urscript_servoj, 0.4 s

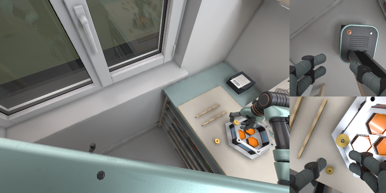R joints 6 34 90 34 -96 110, 442 -433 137, 0 0 -100, -35 -94 0, 36, tips 0 -27 145, 12 26 147, -12 26 147. L joints -55 1 136 1 -81 91, 131 240 107, 0 0 -100, 0 -100 0, 38, tips 0 28 146, 12 -27 147, -12 -27 147. Torso joints 930. Base. Camera 118 9 826, 51 8 -86, 15 -99 0
servoj([0.0971, 0.5880, 1.5680, 0.5878, -1.6668, 1.9268]) # right
rq_move(181) # right
set_thumb([0.000, -0.027, 0.145]) # right
set_index([0.012, 0.026, 0.147]) # right
set_middle([-0.012, 0.026, 0.147]) # right
servoj([-0.9627, 0.0208, 2.3707, 0.0101, -1.4082, 1.5868]) # left
rq_move(177) # left
set_thumb([0.000, 0.028, 0.146]) # left
set_index([0.012, -0.027, 0.147]) # left
set_middle([-0.012, -0.027, 0.147]) # left
set_torso([0.930])
set_base([0.000, 0.000, 0.0000])

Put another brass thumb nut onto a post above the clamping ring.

servoj([-0.0631, 0.5917, 1.7769, 0.5919, -1.6779, 1.3805]) # right
set_index([0.012, 0.026, 0.146]) # right
set_base([0.000, 0.000, 0.0001])
